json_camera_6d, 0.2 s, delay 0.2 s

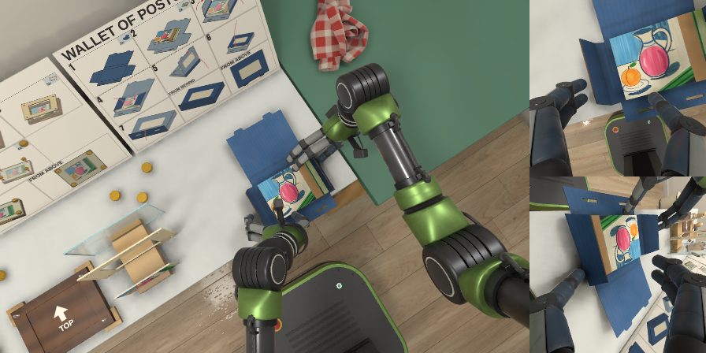R 103 -39 906, -54 59 60, -66 13 -74, 95, tips 0 -56 145, 12 55 147, -12 56 147. L 20 99 907, -18 -22 96, 98 -15 15, 86, tips 0 52 146, 12 -51 147, -12 -51 147. Base. Camera 944, 0 -19 -98
{"right": {"position": [0.103, -0.039, 0.906], "rotation": [0.512, 0.798, -0.316, -0.664, 0.135, -0.736], "gripper": 0.095, "thumb": [0.000, -0.056, 0.145], "index": [0.012, 0.055, 0.147], "middle": [-0.012, 0.056, 0.147]}, "left": {"position": [0.020, 0.099, 0.907], "rotation": [-0.106, -0.964, -0.243, 0.977, -0.146, 0.154], "gripper": 0.086, "thumb": [0.000, 0.052, 0.146], "index": [0.012, -0.051, 0.147], "middle": [-0.012, -0.051, 0.147]}, "base": [0.000, 0.000, 0.000]}

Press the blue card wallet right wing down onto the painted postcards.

{"right": {"position": [0.097, -0.033, 0.904], "rotation": [0.497, 0.794, -0.349, -0.681, 0.108, -0.724], "gripper": 0.095, "thumb": [0.000, -0.057, 0.145], "index": [0.012, 0.055, 0.147], "middle": [-0.012, 0.056, 0.147]}, "left": {"position": [0.022, 0.106, 0.922], "rotation": [-0.115, -0.963, -0.243, 0.975, -0.157, 0.157], "gripper": 0.086, "thumb": [0.000, 0.052, 0.146], "index": [0.012, -0.051, 0.147], "middle": [-0.012, -0.051, 0.147]}, "base": [0.000, 0.000, 0.000]}
